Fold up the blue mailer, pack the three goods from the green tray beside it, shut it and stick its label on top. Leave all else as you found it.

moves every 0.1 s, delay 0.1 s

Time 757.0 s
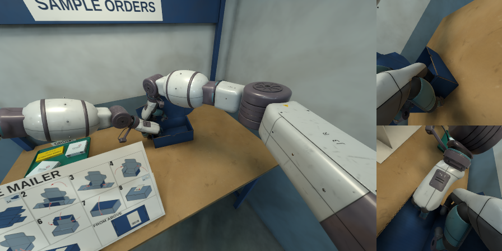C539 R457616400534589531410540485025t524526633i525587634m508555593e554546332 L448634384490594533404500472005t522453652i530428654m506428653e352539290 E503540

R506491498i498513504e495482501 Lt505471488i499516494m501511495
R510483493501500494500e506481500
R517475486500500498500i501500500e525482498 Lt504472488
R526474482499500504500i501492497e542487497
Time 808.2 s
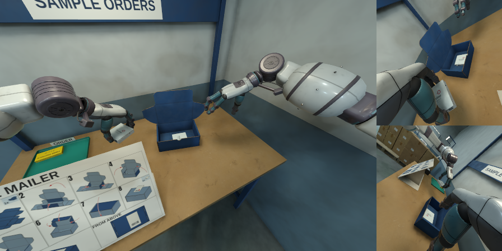C540 R542582379476596516404479479119t521486652i530624655m506631654e642554291 L430594354488599508446500416080t522491654i530391655m506391654e336533257 E503540

L548510520500517500500
L547511522500517499500e522494545
L546511523500517499500e525495545
L546511523500517499500e527496544
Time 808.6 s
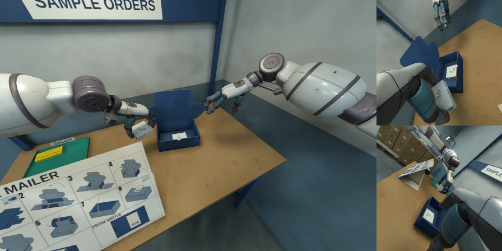C540 R542582379476596516404479479119t521486652i530624655m506631654e642554291 L450598363490599510427500431080t522491654i530391655m506391654e345531277 E503540

L546512523500517499500t501467496m501514499
L546510524500516499500
L545512523500516500500
L546511523501516500500e535504539
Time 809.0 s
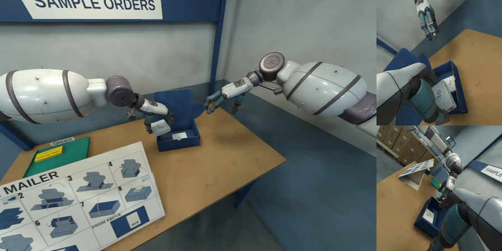C540 R542581379476596516404479479119t521486652i530624655m506631654e642554291 L469603372493599511413499451080t522491654i530391655m506391655e358532295 E503540

L546511523501517499500e538505538
L543510521500516499500e537507534
L527508513500510499500
L510502505
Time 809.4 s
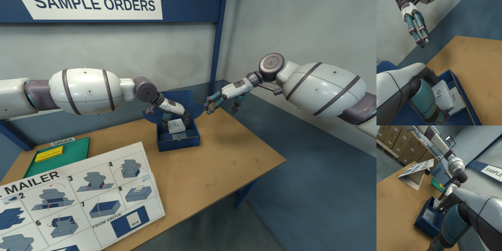C540 R541582379476596516404479479119t521486652i530624655m506631654e642554291 L487608382496599512404499472080t522491654i530391655m506391655e372535308 E503540

hold
hold
hold
hold
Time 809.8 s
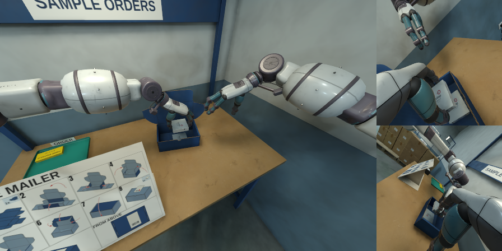C539 R542582379476596516404479479119t521486652i530624655m506631654e642554291 L488608382497599513404500473080t522491654i530391655m506391655e372535309 E503540

L501501501
hold
hold
hold
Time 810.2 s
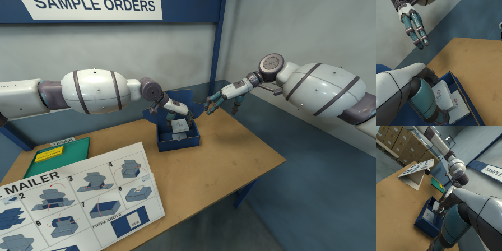C540 R542582379476596516404479479119t521486652i530624655m506631654e642554291 L488608382496599513404500473080t522491654i530391655m506391655e372535308 E503540

L500500500
hold
hold
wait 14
L500514500
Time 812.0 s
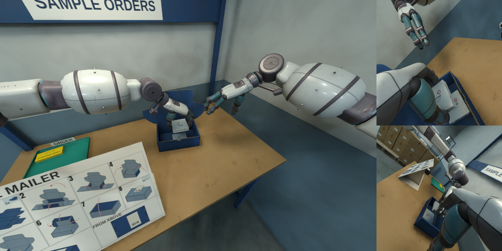C540 R542582379476596516404479479119t521486652i530624655m506631654e642554291 L488608382497599513404500473080t522491654i530391655m506391655e372535308 E503540

L500529500
L499538500
L500534501e502512502
L500530500
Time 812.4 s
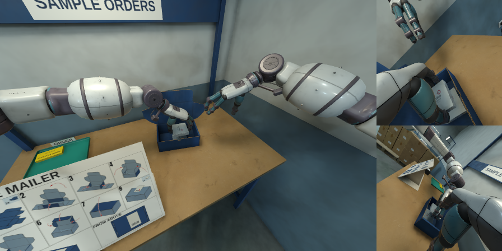C540 R542582379476596516404479479119t521486652i530624655m506631654e642554291 L488619382496599513404500473080t522491654i530391655m506391655e373541309 E503540

L500524500
L500518500
L500513499
L500507500
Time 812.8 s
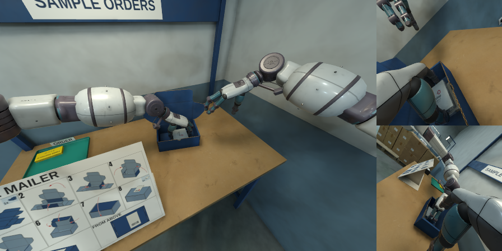C540 R542582379476596516404479479119t521486652i530624655m506631654e642554291 L488628382496599513404500473080t522491654i530391655m506391655e374544310 E503540

hold
L500501500
hold
hold
hold
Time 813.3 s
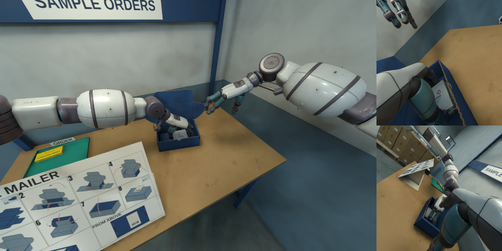C540 R542582379476596516404479479119t521486652i530624655m506631654e642554291 L488629382496599513404500473080t521491654i530391655m506390655e374545310 E503540

L500501500500500500500t502475498i499516500m500511499
Lt501491500i500505500m500504500
Lt500501500i500499500m500499500
hold
L500501500i500499500m500499500
Lt500501500i500499500m500499500
Lt500502500i500497500m500497500
Lt500508500i500493500m500493500
Lt500509500i500492500
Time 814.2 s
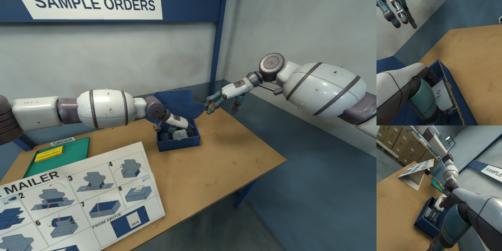C540 R542582379476596516404479479119t521486652i530624655m506631654e642554291 L488630382496599513404500473087t521495654i530387655m506387655e374545310 E503540

Lt500506500i500496500m500496500
hold
Li499502500
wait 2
L500498500
L500490500
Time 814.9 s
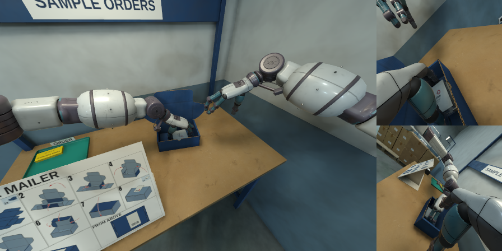C540 R542582379476596516404479479119t521486652i530624655m506631654e642554291 L488630382496599513404500473100t521502654i530383655m506382655e374545310 E503540

L500481500e498489499
L500476500e498486499
L500477500
L500486500
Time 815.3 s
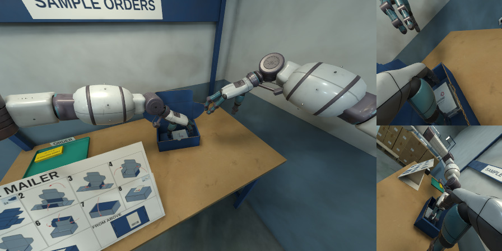C540 R542582379476596516404479479119t521486652i530624655m506631654e642554291 L488622382496599513404500473100t521502654i529383655m506382655e373540309 E503540

hold
hold
hold
hold
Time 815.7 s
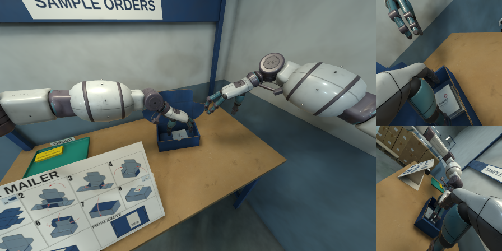C540 R542582379476596516404479479119t521486652i530624655m506631654e642554291 L488620382496599513404500473100t521502654i529383655m506382655e373540309 E503540

hold
L500487500m500501500
L500475500t500497500i500503500m500504500
L500467500t500493500i500507500m500508500e498484498
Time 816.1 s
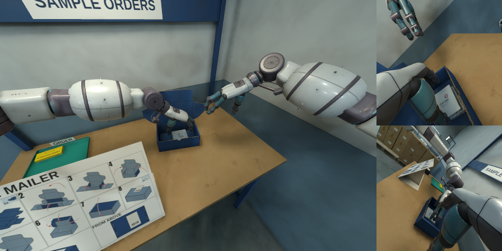C540 R542582379476596516404479479119t521486652i530624655m506631654e642554291 L488615382496599513404500472098t521501654i529383655m506383655e372538309 E503540

L497469497500499500500t500490500i500510500m500510500
L480475490500494500500t500490500i500510500m500511500
L461484481500488500500t500491500i500508500m500505500
L450489476500484500500t500498500i500503500m500505500e458490459
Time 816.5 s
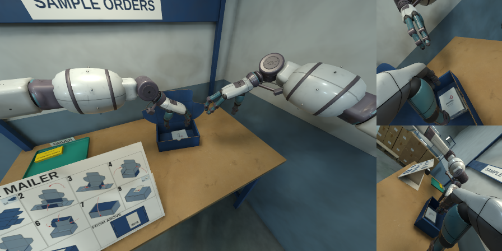C540 R541582379475596516404479479119t521486652i530624655m506631654e642554291 L480605378495599513407500465075t521490654i529395655m506395655e364533302 E503540

L449489474500483500500t500498500i500502500e462491458
L450488475500484500500t500500499m500501500e464494456
L451488476499484500500t500490499i500507499m500503499
L451491475499484501500t500500499i500501500m499500500
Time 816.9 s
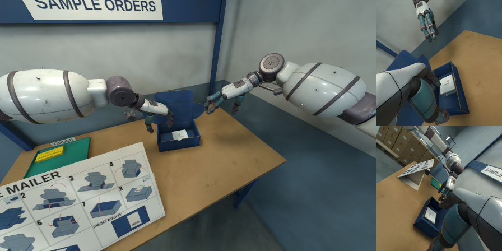C539 R542582379476596516404479479119t521486652i530624655m506631654e642554291 L460601368493599512417501444069t521487653i529398655m506397655e349531283 E503540

L450489476499484501500t500500501
L450488476500484500500t500503500m500499500
L450489477500484500500
L449492479499484501500
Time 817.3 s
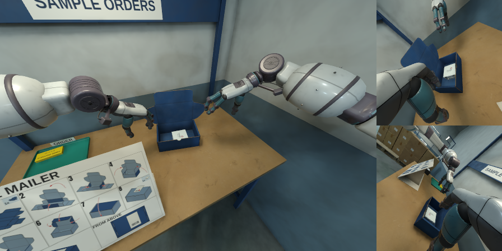C540 R542582379476596516404479479119t521486652i530624655m506631654e642554291 L439596358490599510433501426069t521487653i529398655m506397654e338533262 E503540

L449494482499484501500
L449497486499484501500
L448499489499484500500
L448502493500484501500
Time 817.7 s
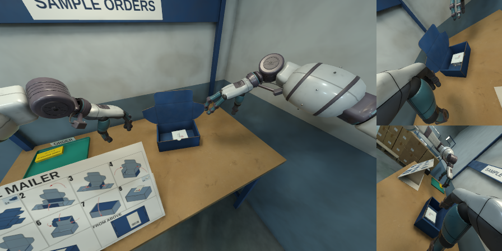C540 R542582379476596516404479479119t521486652i530624655m506631654e642554291 L418594351488599507451500413069t521487653i529398655m506397654e331537242 E503540

L448504496500484501500
L449506499500485501500
L450507501500485500500
L450508503500485500500
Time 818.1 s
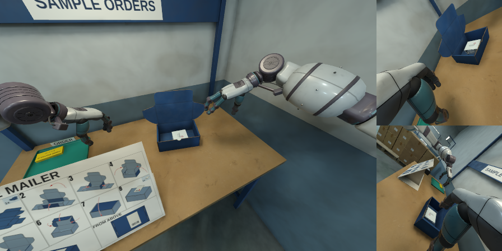C540 R542582379476596516404479479119t521486652i530624655m506631654e642554291 L397596350487599504472500404069t521487653i529398655m506397654e329539229 E503540

L450509503500485501500e499505481
L449510503500486501500e500506483
L450509503500486501500e500506484
L449508503500485501500e500503487
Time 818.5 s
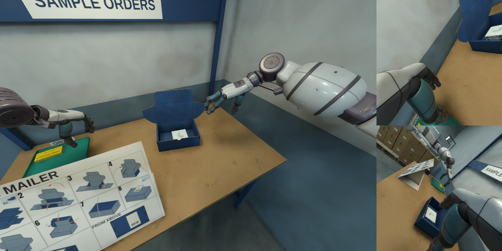C540 R542581379476596516404479479119t521486652i530624655m506631654e642553291 L376599350487599501492500400069t521487653i529398655m506397654e328540221 E503540

L450509503500485501500e500503489
L450509503500486500500e501502491
L450509504500486500500e501502493
L450508504500485501500e500501495
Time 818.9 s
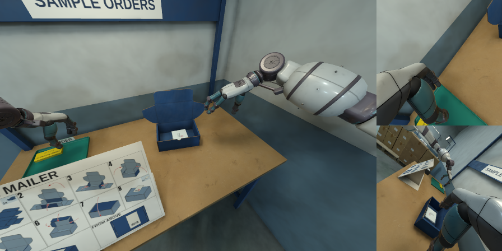C540 R542581379476596516404479479119t521486652i530624655m506631654e642554291 L355603351487599498513500401069t521487653i529398655m506397654e328542217 E503540

L450510503500485501500e500502497
L450510503500485501500
L450509503500486501500
L450508503501486501500
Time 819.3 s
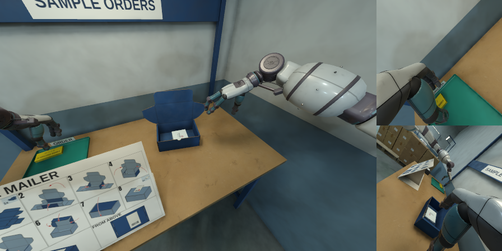C540 R542582379476596516404479479119t521486652i530624655m506631654e642554291 L334607352488599495533499406069t521487653i529398655m506397654e328542217 E503540

L449509503501485501500
L449509503500485501500
L453508503500486501500
L471505502
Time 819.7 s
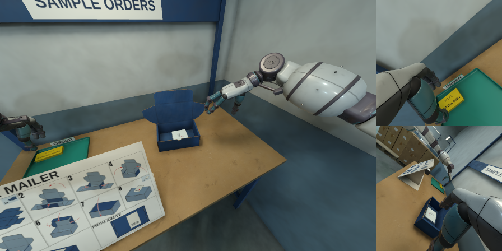C540 R542582379476596516404479479119t521486652i530624655m506631654e642554291 L314611352489599492552499415069t521487653i529398655m506397654e328541220 E503540

L489502501500497501500
hold
hold
hold
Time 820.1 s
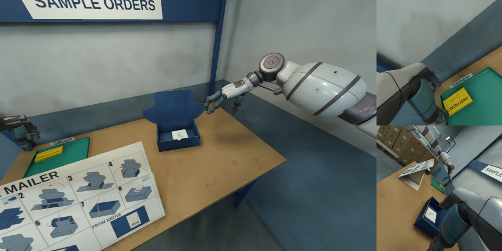C540 R542582379476596516404479479119t521486652i530624655m506631654e642554291 L311611353488599492554500416069t521487653i529398655m506397654e328541220 E503540

hold
hold
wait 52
L500503500501500500500
L497517497502500498500
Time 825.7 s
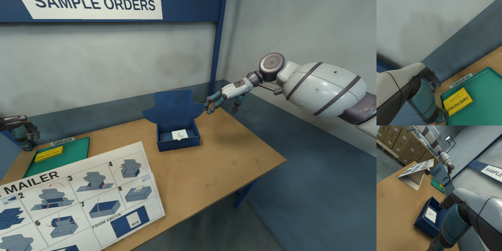C540 R542582379476596516404479479119t521486652i530624655m506631654e642554291 L311611353488599492554500416069t521487653i529398655m506397654e328541220 E503540

L495533495503500495500
L494540494503500495500
L496536496502500497500
L499529498
